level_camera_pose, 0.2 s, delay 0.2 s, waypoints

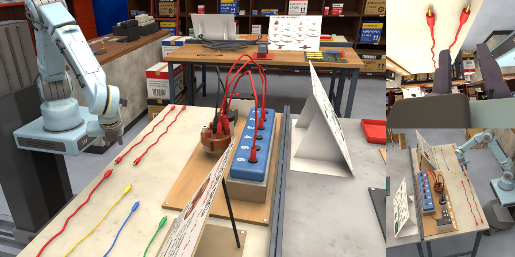R -252 460 889, -1 89 46, -100 0 -2, 29. Base. Camera 575, -1 43 90, 100 3 0
R437615472499589546400500498029 B500500500

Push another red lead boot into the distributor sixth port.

R430622465508580559401500513029
